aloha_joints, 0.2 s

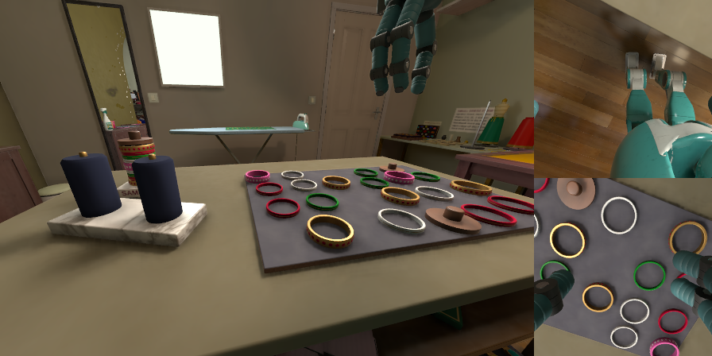R joints 59 119 -23 125 -58 95 127, 308 -382 233, -10 -4 -99, 0 100 -4, 74, tips 0 -46 145, 12 45 146, -12 45 146. L joints 106 69 -37 124 -57 115 0, 328 179 304, 0 0 -100, 0 -100 0, 126, tips 0 75 145, 12 -74 147, -12 -74 147. Torso joints 435. Base. Head -34 20. Camera 180 -52 192, 78 -53 -34, -56 -83 0
[1.841, 1.196, -0.638, 2.168, -0.991, 2.012, 0.008, 1.00, 0.000, 0.075, 0.145, 0.012, -0.074, 0.147, -0.012, -0.074, 0.147, 1.024, 2.071, -0.408, 2.177, -1.012, 1.667, 2.208, 0.59, 0.000, -0.046, 0.145, 0.012, 0.045, 0.146, -0.012, 0.045, 0.146, 0.435, 0.000, 0.000, 0.000, -0.595, 0.350]

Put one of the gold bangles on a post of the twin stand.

[1.840, 1.195, -0.638, 2.168, -0.991, 2.012, 0.007, 1.00, 0.000, 0.075, 0.145, 0.012, -0.074, 0.147, -0.012, -0.074, 0.147, 0.984, 1.913, -0.430, 2.263, -1.164, 1.620, 2.302, 0.59, 0.000, -0.047, 0.146, 0.012, 0.045, 0.147, -0.012, 0.045, 0.147, 0.435, 0.000, 0.000, 0.000, -0.592, 0.349]
